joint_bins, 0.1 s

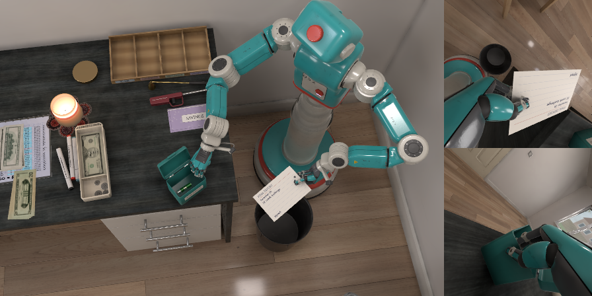R joints 76 31 -61 75 39 -53 35, 534 -111 815, 27 5 -96, 95 15 27, 0, tips 13 28 81, 13 36 83, 4 32 82, -8 29 80, -17 30 72. L joints 83 72 -95 131 47 -45 -151, 367 135 785, 75 -61 -25, 11 -26 96, 0, tips 10 -27 82, 14 -32 83, 2 -31 83, -9 -28 80, -17 -30 72. Torso joints 222. Camera 912 260 2253, -31 -24 -92, -61 79 0

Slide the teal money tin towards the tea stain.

128 128 128 128 128 128 128 1 128 128 128 128 128 128 128 128 128 128 128 128 128 128 128 128 128 128 128 128 128 128 0 128 128 128 128 128 128 128 128 128 128 128 128 128 128 128 128
